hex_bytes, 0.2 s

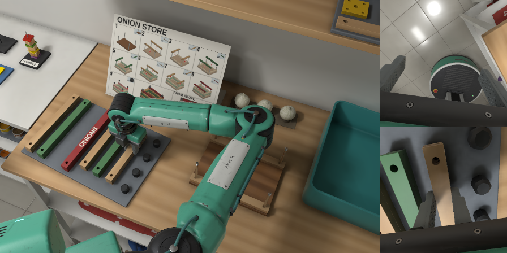R -170 1022 639, 1 100 -1, 89 -1 -47, 23. L -702 849 521, 0 100 0, 91 0 40, 110. Base. Camera 1060, 2 81 58, 100 -2 0

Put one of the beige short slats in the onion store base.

800801774800800800FFD800800800800800800000800800800
